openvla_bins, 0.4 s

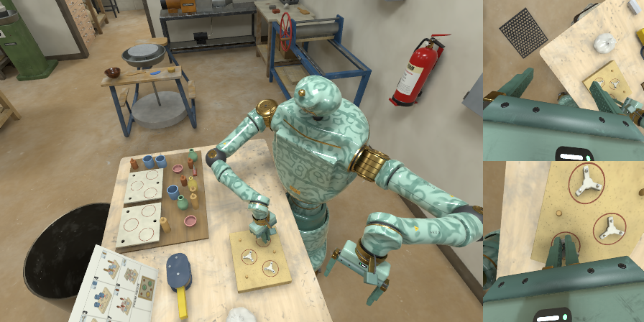R 106 335 1086, 19 81 55, -77 48 -43, 8. L 294 342 694, -19 85 49, -79 -43 44, 110. Base. Camera 1828, -3 -70 -72

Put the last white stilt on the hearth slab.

129 141 140 128 128 128 0 128 128 128 128 128 128 255 128 128 128
